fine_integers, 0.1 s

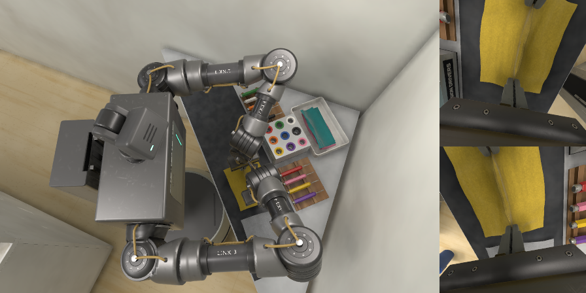R 383 -56 854, 0 0 -100, 94 34 0, 2. L 335 71 853, 0 0 -100, -94 -34 0, 2. Base. Camera 300 -262 1969, -4 35 -93, 100 -2 -6
38272,-5598,85413,17988,25720,58,199,33532,7062,85303,25705,-18012,-6,197,0,0,0

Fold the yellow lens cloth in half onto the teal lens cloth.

38200,-5576,87073,17986,25731,21,485,33502,7073,87035,25705,-18013,-26,486,-3,0,0
